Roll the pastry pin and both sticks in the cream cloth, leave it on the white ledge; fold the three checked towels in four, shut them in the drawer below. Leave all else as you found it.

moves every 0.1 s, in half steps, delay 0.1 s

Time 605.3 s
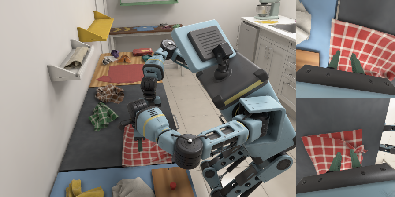C527 R500681537502600494595500530030e524601609 L481681482500600500493500600033e530638421

R520498481502468500500 L468500519
R520500481502468502500 L469500521
R520502481504468502500 L471500521
R519500478504468502500 L473498521
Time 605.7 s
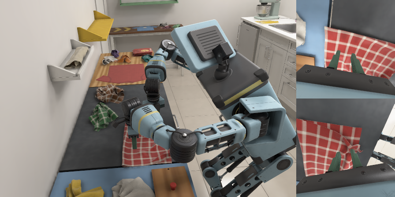C527 R505681533502600497585500553030e523601605 L475681487500600500493500600033e526638428

R517500478504468502500 L475498521
R514500480504468502504 L477500521
R513500478504468502500 L483500522
R511500478504468502500 L487500522
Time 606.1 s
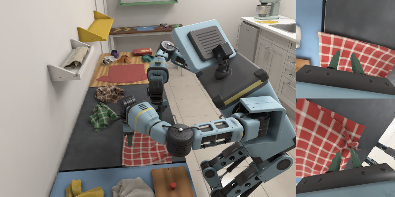C527 R508681529500600499571500570030e522601600 L471681491500600500493500600033e524637435

R511500476502468500500e497498478 L489502522
R509502476500468500500 L490502520
R507504474500468500500 L491504522
R507506472500468498500 L491506524
